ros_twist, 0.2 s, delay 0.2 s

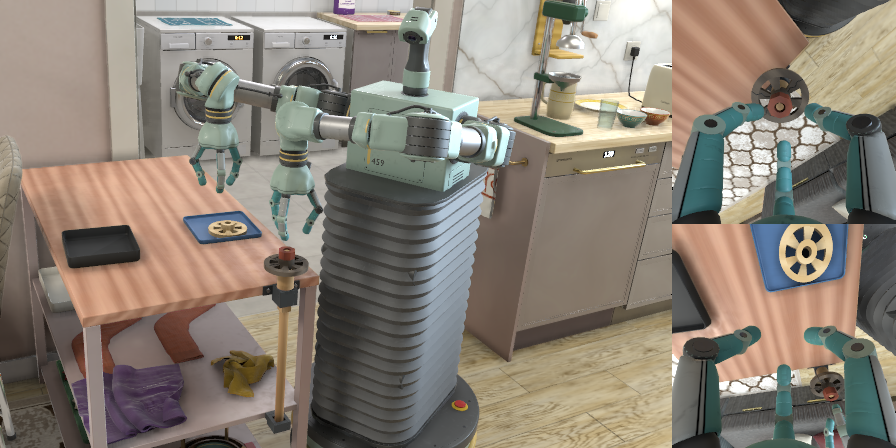R 384 -325 178, 0 0 -100, -28 96 0, 54, tips 0 -37 147, 29 17 147, -29 17 147. L 438 -77 144, 0 1 -100, -70 72 1, 52, tips 0 34 147, 29 -17 147, -29 -17 147. Base. Camera 1716 757 784, -81 -46 -38, -51 85 7

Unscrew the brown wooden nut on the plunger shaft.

right_twist: {linear: {x: -0.001, y: -0.003, z: -0.001}, angular: {x: 0.00, y: 0.00, z: 0.00}}
right_gripper: {position: 0.041}
right_thumb: {thumb_x: 0.000, thumb_y: 0.001, thumb_z: 0.000}
right_index: {index_x: 0.002, index_y: -0.004, index_z: 0.002}
right_middle: {middle_x: -0.002, middle_y: -0.004, middle_z: 0.002}
left_twist: {linear: {x: -0.003, y: 0.004, z: -0.004}, angular: {x: 0.00, y: 0.00, z: 0.00}}
left_gripper: {position: 0.052}
left_thumb: {thumb_x: 0.000, thumb_y: 0.000, thumb_z: 0.000}
left_index: {index_x: 0.000, index_y: 0.000, index_z: 0.000}
left_middle: {middle_x: 0.000, middle_y: 0.000, middle_z: 0.000}
cmd_vel: {linear: {x: 0.000, y: 0.000}, angular: {z: 0.00}}
